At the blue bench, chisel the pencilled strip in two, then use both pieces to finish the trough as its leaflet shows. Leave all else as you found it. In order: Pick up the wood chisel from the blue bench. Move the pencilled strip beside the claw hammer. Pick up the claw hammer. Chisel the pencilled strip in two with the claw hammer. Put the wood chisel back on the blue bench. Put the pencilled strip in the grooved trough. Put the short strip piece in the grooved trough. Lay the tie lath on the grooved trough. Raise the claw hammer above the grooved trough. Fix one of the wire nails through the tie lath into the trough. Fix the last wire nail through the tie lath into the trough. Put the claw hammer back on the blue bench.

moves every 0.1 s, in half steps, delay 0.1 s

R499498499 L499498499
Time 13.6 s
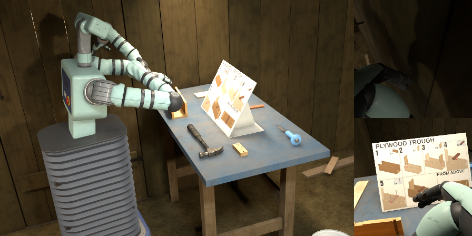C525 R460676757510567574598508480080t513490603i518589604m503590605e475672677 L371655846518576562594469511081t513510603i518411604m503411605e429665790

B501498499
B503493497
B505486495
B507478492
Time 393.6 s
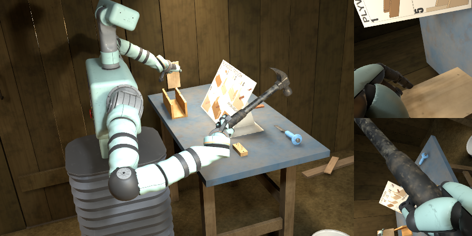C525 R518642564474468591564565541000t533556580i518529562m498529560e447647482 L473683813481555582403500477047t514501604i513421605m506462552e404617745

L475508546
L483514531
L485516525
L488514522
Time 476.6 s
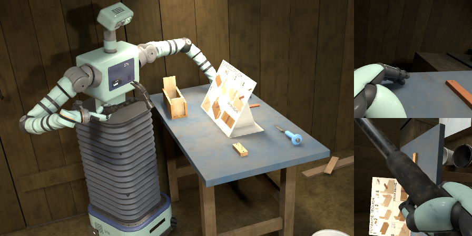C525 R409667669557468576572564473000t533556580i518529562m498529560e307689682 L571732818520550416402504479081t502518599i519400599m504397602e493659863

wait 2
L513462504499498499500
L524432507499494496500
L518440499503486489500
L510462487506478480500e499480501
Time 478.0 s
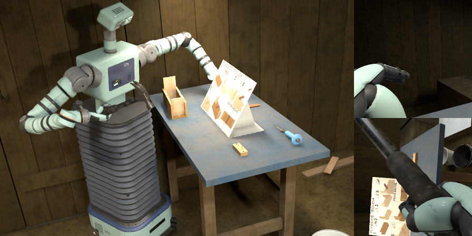C525 R409667669557468576572564473000t533556580i518529562m498529560e307689682 L579716810549562439413539470081t502517599i519400599m504396603e494649862

L503496486531518495500
L503494486530520496500
L502496487528520498500
L502498490528522498500
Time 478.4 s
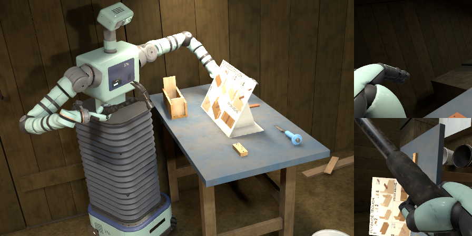C525 R409667669557468576572564473000t533556580i518529562m498529560e307689682 L580716807544573449412547492081t502517599i519400599m504396603e495648861

L502498490528524498500
L502498490527522499500
L500498489525522498500
L500500489525524498500
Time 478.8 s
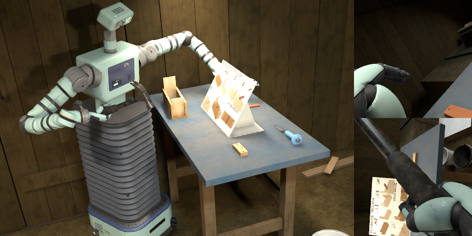C525 R409667669557468576572564473000t533556580i518529562m498529560e307689682 L580717804538583459414548517081t502517599i519400599m504396603e496647860

L500500489525526498500
L500500489525526498500
L499502490523526498500
L500502489523526498500e486560511
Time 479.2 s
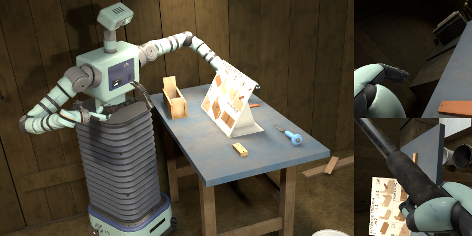C525 R409667669557468576572564473000t533556580i518529562m498529560e307689682 L580718802533589469421544543081t502517599i519400599m504396603e497648859

L500502494523524498500
L501500499521524496500
L500498494521528496500
L499502490521528496500
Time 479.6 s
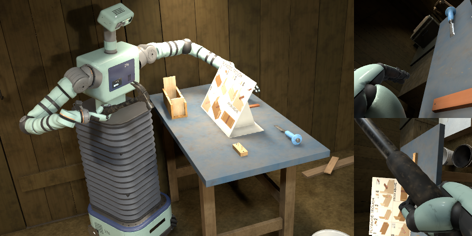C525 R409667669557468576572565473000t533556580i518529562m498529560e307689682 L581719800530593480432536564081t502517599i519400599m504396603e494661861

L499502490521528496500
L497502491523528495500
L497502491520528495500
L499502493520528495500
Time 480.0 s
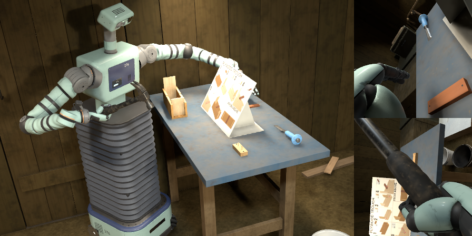C525 R409667669557468576572565473000t533556580i518529562m498529560e307689682 L581721798529595489449525582081t502517599i519400599m504396603e496667858

L499504493520528495500
L499504493520528495500
L499504493520528495500
L497504494518528496500
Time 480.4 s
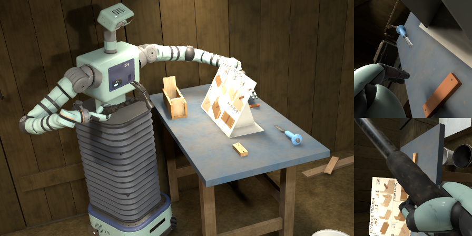C525 R409667669557468576572564473000t533556580i518529562m498529560e307689682 L581722797532595497469513594081t502517599i519400599m504396603e498670854

L496502496511518497500
L497496500504506499500
hold
hold
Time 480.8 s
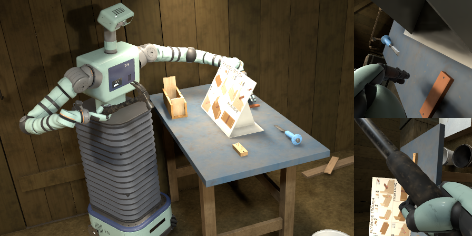C525 R409667669557468576572565474000t533556580i518529562m498529560e307689682 L581723796534594501483505598081t502517599i519400599m504396603e500670851

hold
Lt501499501i500501500m500501500
Lt504498502i499504502m500504501
Lt508495503i499507503m500509502
Lt509494503i499507503m500512502
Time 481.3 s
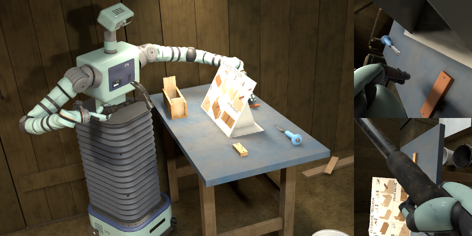C525 R409667669557468576572564473000t533556580i518529562m498529560e307689682 L581723796534594501483505598081t503517600i519403601m504397603e500670851

Lt507495503m500510502
hold
hold
hold
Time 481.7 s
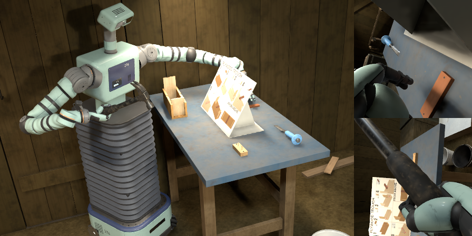C525 R409667669557468576572564473000t533556580i518529562m498529560e307689682 L581723796534594501483505598081t512511603i518412605m504409605e500670851

L497516503
L497532503500498497500
L497534503
L499530504
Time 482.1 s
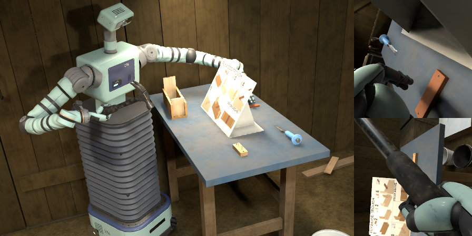C525 R408667669557468576572564473000t533556580i518529562m498529560e307689682 L581727796535594501482505598081t513510603i518412605m504410605e500673850

L497526503
L497520500
L499510501
hold
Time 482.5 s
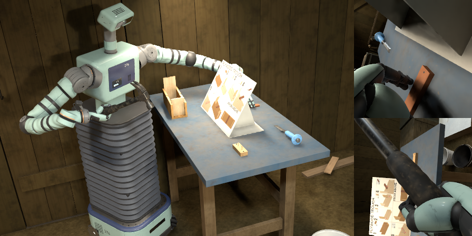C525 R409667669557468576572564473000t533556580i518529562m498529560e307689682 L581733796535594501482505598081t513510603i518412605m504410606e499677849

hold
Lt501500500
L499498504499500501500t501493502i500503501m500503500
L497498511499500504500t501487502i500509501m500509500
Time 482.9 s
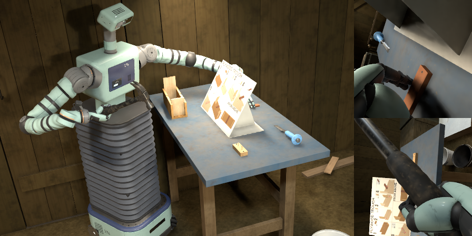C525 R408667669557468576572564474000t533556580i518529562m498529560e307689682 L581734796535594502482505598081t512510603i518412605m504410606e499677849

L497498520500500508500t501484501i500512500m500512499
L495500524500500511500m500511500
L497502525497500511500t501489500m500512500
L497502525498500510500t501495500i500507499m500505500
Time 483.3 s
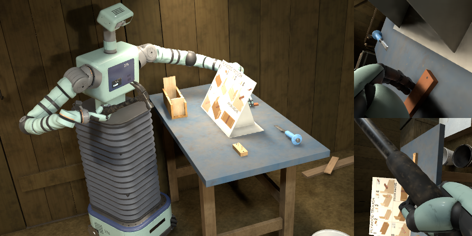C525 R408667669557468576572564474000t533556580i518529562m498529560e307689682 L580733800529596502482503598060t512496604i517424605m504423605e500676849

L495502524500500511500t501496500m500505500
L495502527500500511500t501493500m500502500
L495502527500500511500t502482498i500510500m500506499
L495502527500498511500t503476495i500516499m500509499
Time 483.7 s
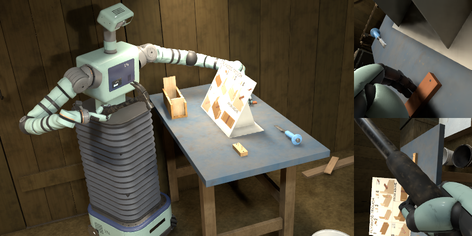C525 R408667669557468576572564474000t533556580i518529562m498529560e307689682 L579733805521598502481502598044t512486604i517429605m504429605e500675848

L494502525500498511500t502487497i500513499
L495502527500500511500t500514502i501499500m500500501
L495502524500500511500t499522503i501493500m500495501
L496502515t499520502i501492501
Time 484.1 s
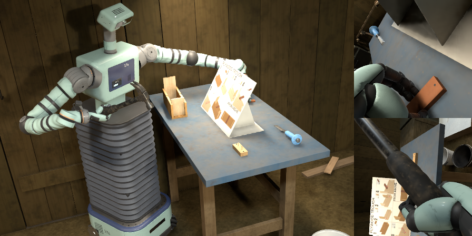C525 R408667669557468576572564474000t533556580i518529562m498529560e307689682 L578733810513599501480501598031t513479604i517435605m504435605e501675847

Lt500508500i501495500
Lt500502500
Lt500499500
L499498501500500500500t500498500
hold
Li500499501
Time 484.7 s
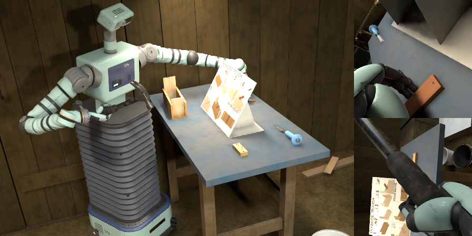C525 R408667669557468576572564474000t533556580i518529562m498529560e307689682 L578733811511599501480501598049t512491604i518429605m504431605e501675846

Li500500501
hold
L499498501500502503500t500496500i500503500m500504500
L504500501496506510500t500491500i500509500m500510500
L504502501494508514500t500488500i500510500m500512500
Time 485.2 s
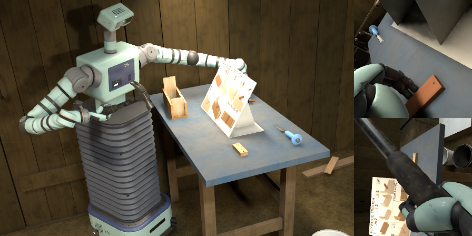C525 R408667669557468576572564473000t533556580i518529562m498529560e307689682 L578733811509600500481501598044t513488604i518430606m504433605e502675846

L500502500497504511500t500489500i500511500m500512500
Lt500489500m500506500
Lt500495500i500507500m500504500
Lt501494500i500505500
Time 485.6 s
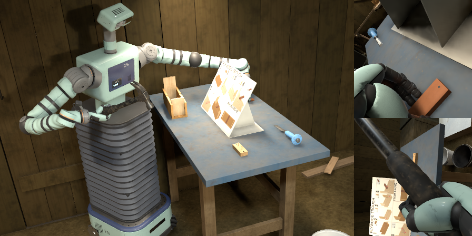C525 R408667669557468576572564474000t533556580i518529562m498529560e307689682 L578733811503600498484502599025t512481605i518442606m504445606e506675838

Lt501493498i499504499m500503499
Lt502485496i499508497m500505498
Lt502479493i499511496m500506497
hold
Lt502479493i500511496m500506497
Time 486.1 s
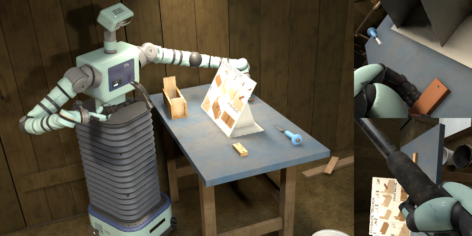C525 R408667669557468576572564474000t533556580i518529562m498529560e307689682 L578733811503600499484502599020t512479604i517446605m504447605e506675838

hold
L499498501t502479494i500512496m500507498
L497490500
L499478501497500497500i499511496
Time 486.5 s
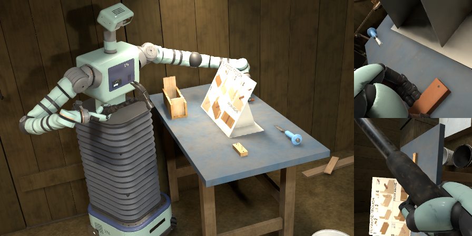C525 R408667669557468576572564473000t533556580i518529562m498529560e307689682 L578733811503600498484502599020t512479604i518446605m504446605e506675838

L497466503497500491500t502481494m500507497
L496456501497500489500t502482495i499510497
L494450503496502484500t501483495m500506497
L496454501496502484500
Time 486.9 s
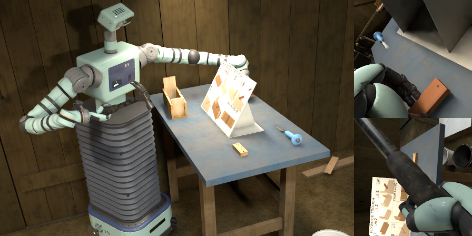C525 R409667669557468576572564474000t533556580i518529562m498529560e307689682 L579726811509600497484505599020t512478604i518446605m503446605e503672845

L497472500497500491500
L497490500
hold
hold
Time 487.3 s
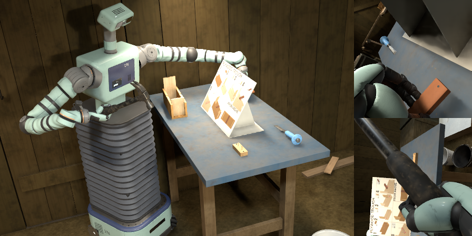C525 R409667669557468576572564473000t533556580i518529562m498529560e307689682 L578721811515599496485507599020t512478604i518446605m503446605e501670850

R497492503 L497494503
R496482504e504496499 L497482503e499498496
R496466504e507486502 L497466500499500499500e496492490
R496452504493500493500e510478502 L497454500e496480484
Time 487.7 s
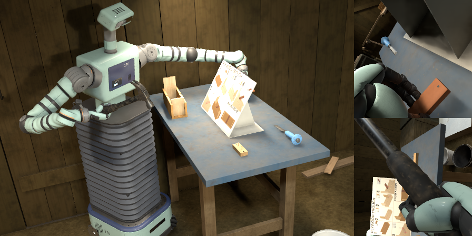C525 R408665669557468576572565474000t533556580i518529562m498529560e307688682 L579719811515599495485507599020t512478604i518446605m503446605e500670850

R496444504e510470499 L497446503e496472484
R497444503e509468494 L497446503e499470484
R499452501e507470496 L499454501e500468486
R501462501e507472499 L499462499e500470486
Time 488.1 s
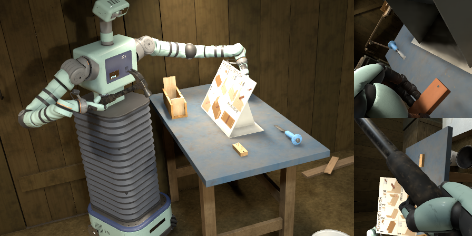C525 R408654670557468576572564473000t533556580i518529562m498529560e308681682 L578708811515599495485508599020t512478604i518446605m503446605e499664848

R501462501e506470500 L499464501e499470487
R499460501e506470500 L499462501e499468484
R497458503e504468501 L497460503e499466484
R497458503e506466500 L496462501e500466483
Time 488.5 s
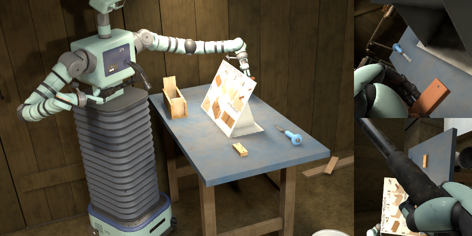C525 R408646669557468576572564473000t533556580i518529562m498529560e308674681 L579700811515599495485508599020t512478604i518446605m503446605e499657845

R499466501e504468501 L499468501e502468479
R500480500e504478504 Le502478479
R501492501494500497500e506496503
Re503504500
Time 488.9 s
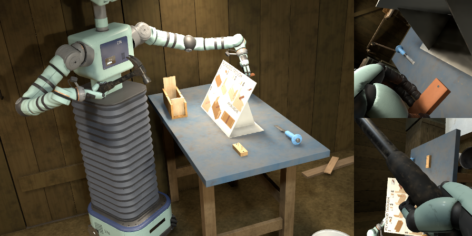C525 R408641669557468576572564473000t533556580i518529562m498529560e308666682 L578695811515599495485508599020t512478604i518446605m503446605e499650841

hold
R497490503
hold
B501498504
